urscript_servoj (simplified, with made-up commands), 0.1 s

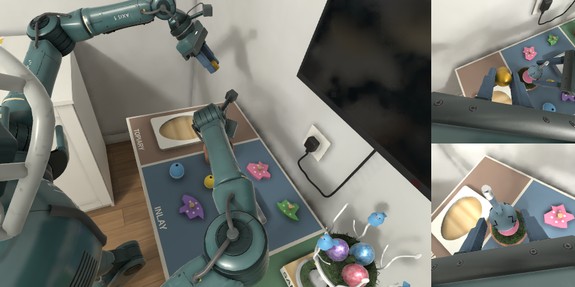R joints 103 -10 -99 67 -104 49 45, 548 226 168, 51 47 -72, 67 -74 0, 61. L joints 134 65 -116 86 -65 63 155, 564 355 310, 59 -35 -73, -63 -76 -15, 26. Torso joints 262. Base. Camera 227 -232 689, 38 57 -73, 89 -45 11
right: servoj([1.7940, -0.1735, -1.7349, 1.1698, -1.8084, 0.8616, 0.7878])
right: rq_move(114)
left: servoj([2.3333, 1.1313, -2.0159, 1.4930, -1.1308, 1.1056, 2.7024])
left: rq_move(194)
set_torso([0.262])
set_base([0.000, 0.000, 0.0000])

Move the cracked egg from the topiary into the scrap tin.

right: servoj([1.7734, -0.1943, -1.7426, 1.1290, -1.8125, 0.8464, 0.7706])
left: rq_move(254)
